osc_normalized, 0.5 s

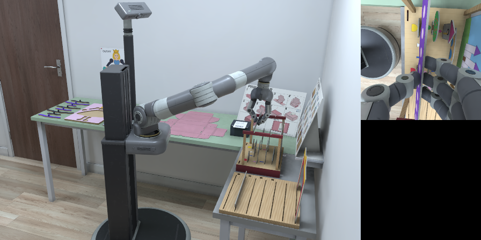R 639 66 247, -6 2 -100, 97 -23 -6, 0, tips 0 -11 175, 30 10 177, 0 9 178, -30 8 178. Base. Camera 389 -1636 858, -9 93 -35, 100 10 0

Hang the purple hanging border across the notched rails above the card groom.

[-0.004, -0.002, -0.058, 0.010, 0.057, 0.028, 1.00, 0.000, -0.010, 0.004, 0.000, 0.000, 0.000, 0.000, 0.000, 0.000, 0.000, -0.004, -0.008, 0.000, 0.000, 0.000]
